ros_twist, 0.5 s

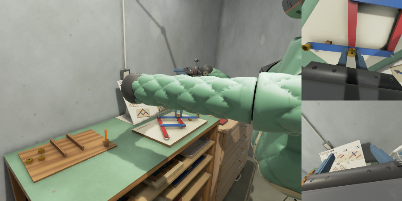R 623 -668 1182, 100 -3 -7, -5 -97 -23, 110. L 545 -411 938, 0 0 -100, 96 28 0, 23. Camera 308 676 1345, 35 -89 -28, -93 -37 0

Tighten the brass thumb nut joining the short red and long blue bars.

right_twist: {linear: {x: 0.000, y: 0.000, z: 0.000}, angular: {x: 0.00, y: 0.00, z: 0.00}}
right_gripper: {position: 0.110}
left_twist: {linear: {x: -0.001, y: 0.000, z: -0.001}, angular: {x: 0.01, y: -0.01, z: 1.01}}
left_gripper: {position: 0.034}
